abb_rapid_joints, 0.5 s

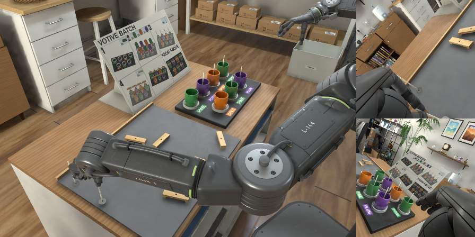R joints 82 71 -84 93 139 -52 -46, 520 -255 187, -3 44 -90, 59 73 34, 81, tips 13 -10 103, 18 89 104, 3 90 105, -11 90 102, -24 88 86. L joints 124 104 -122 67 102 -56 -35, 361 701 104, 0 0 -100, -99 -11 0, 0, tips 12 -29 104, 14 -41 105, 6 -36 61, -8 -33 54, -18 -33 49. Torso joints 634. Base. Camera -129 807 662, 63 -46 -62, -59 -81 1
T_ROB_R: MoveAbsJ [82.1,71.3,-84.3,93.1,138.5,-52.0,-45.9], vmax, fine, tool0;
T_ROB_R: g_MoveTo 80.6;
T_ROB_R: Set_thumb [12.5,-10.4,103.3];
T_ROB_R: Set_index [17.7,89.0,104.3];
T_ROB_R: Set_middle [3.3,89.6,105.3];
T_ROB_R: Set_ring [-10.5,89.9,102.2];
T_ROB_R: Set_little [-23.6,87.9,85.8];
T_ROB_L: MoveAbsJ [124.4,104.0,-121.9,67.1,102.4,-56.4,-34.8], vmax, fine, tool0;
T_ROB_L: g_MoveTo 0.0;
T_ROB_L: Set_thumb [12.3,-28.6,104.5];
T_ROB_L: Set_index [14.3,-41.0,104.8];
T_ROB_L: Set_middle [5.6,-36.4,61.1];
T_ROB_L: Set_ring [-8.1,-33.5,54.0];
T_ROB_L: Set_little [-17.8,-33.0,48.8];
Set_torso [633.8];
Set_base [0.0,0.0,0.0];

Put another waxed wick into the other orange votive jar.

T_ROB_R: Set_index [17.8,89.0,104.3];
T_ROB_L: MoveAbsJ [123.4,107.9,-111.9,85.8,89.5,-63.5,-16.6], vmax, fine, tool0;
T_ROB_L: Set_thumb [12.7,-31.7,103.7];
T_ROB_L: Set_index [14.2,-41.6,104.6];
T_ROB_L: Set_middle [5.6,-36.4,61.7];
T_ROB_L: Set_ring [-8.1,-33.5,53.9];
T_ROB_L: Set_little [-17.6,-33.0,48.7];
Set_base [-0.1,0.1,0.0];
